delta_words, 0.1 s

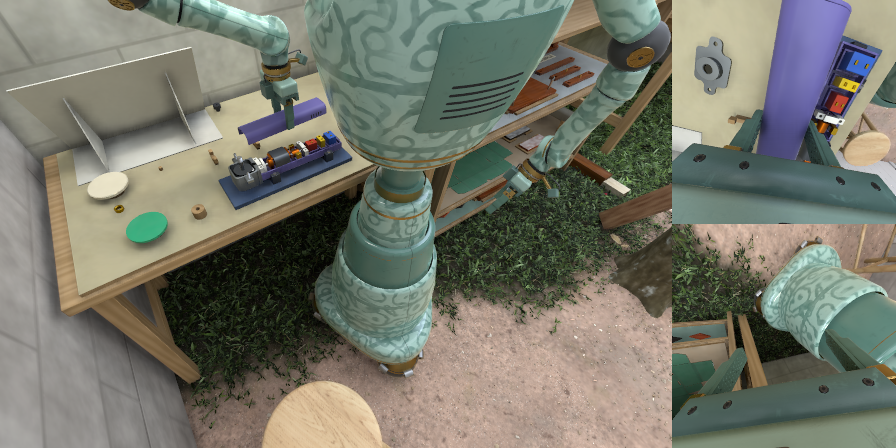R 482 764 714, -46 89 -5, -55 -32 -77, 110. L -148 525 807, 0 100 0, 58 0 -81, 57. Base. Camera 1408, -1 77 64, 100 1 0

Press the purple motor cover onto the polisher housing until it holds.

R right 0 L left 5 down 4 near 3 cw 3 close 10 B500500500
